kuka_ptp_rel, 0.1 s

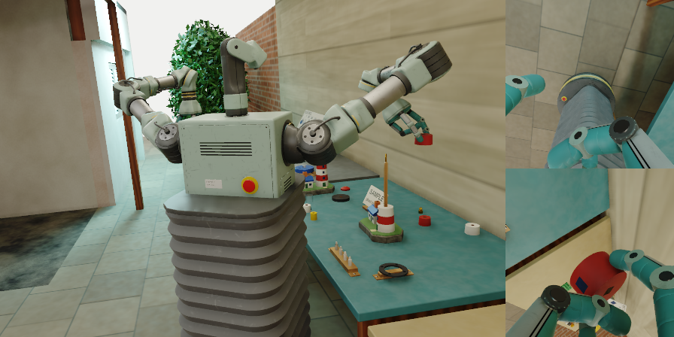R joints 144 51 -141 111 -139 145 -88, 377 -468 391, -21 -61 -76, -24 -72 65, 47, tips 0 27 108, 31 13 150, -31 14 150. L joints 133 56 -121 89 -108 119 -29, 473 400 387, -1 0 -100, 96 -28 -1, 76, tips 0 -26 104, 49 -28 147, -49 -28 146. Torso joints 415. Base. Camera -1028 -459 643, 90 36 -23, 36 -93 -7

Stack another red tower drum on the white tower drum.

R: PTP_REL {A1 -1.68, A2 -1.37, A3 2.30, A4 1.01, A5 0.41, A6 -2.16, A7 0.03}
R: GRIP(32.2)
L: PTP_REL {A1 0.07, A2 0.04, A3 0.01, A4 0.12, A5 -0.02, A6 0.03, A7 0.07}
L: GRIP(75.9)
L: SET_thumb({thumb_x 0.0, thumb_y -0.6, thumb_z 1.1})
